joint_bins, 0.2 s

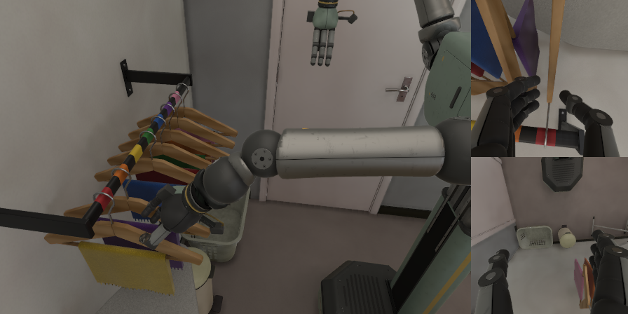R joints 157 27 -133 104 -74 53 62, 475 -204 1391, 0 0 -100, 0 100 0, 126, tips 0 -75 145, 23 74 147, 0 74 147, -23 74 147. L joints 110 46 -125 54 -35 15 21, 828 491 1237, 70 -5 -71, 3 100 -4, 31, tips 0 25 145, 23 -23 146, 0 -23 146, -23 -23 147. Torso joints 893. Base. Camera 591 865 1729, 13 -79 -60, -99 -16 0

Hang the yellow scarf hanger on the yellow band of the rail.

128 128 128 128 128 128 128 255 128 128 128 128 128 128 128 128 128 128 128 128 117 121 130 114 134 131 129 44 128 126 128 128 131 128 128 130 128 128 130 128 128 128 128 128
